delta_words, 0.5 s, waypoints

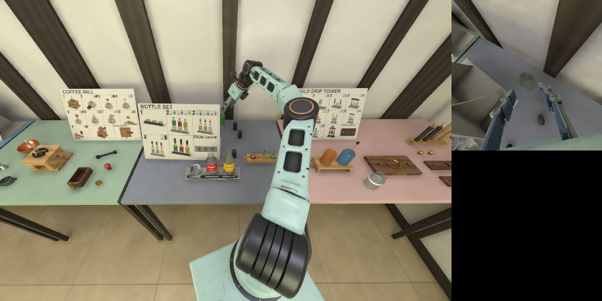R 12 537 832, -37 87 33, 67 0 75, 58. Base. Camera 731, 0 74 67, 100 0 0

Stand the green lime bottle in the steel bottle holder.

R left 23 down 19 away 20 tipaway 0 B500500500
